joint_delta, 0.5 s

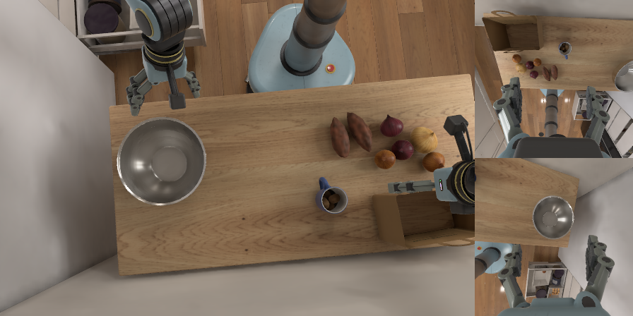R joints 1 106 122 -97 72 23, 413 -481 465, 33 -20 -92, 18 -95 27, 104. L joints 90 -22 21 0 -110 22, 628 0 500, 0 0 -100, 0 -100 0, 104. Torso joints 567. Camera 613 -349 1206, -9 1 -100, 9 100 0

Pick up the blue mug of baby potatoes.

R522483502496522495500 L499498518497487501500 T450
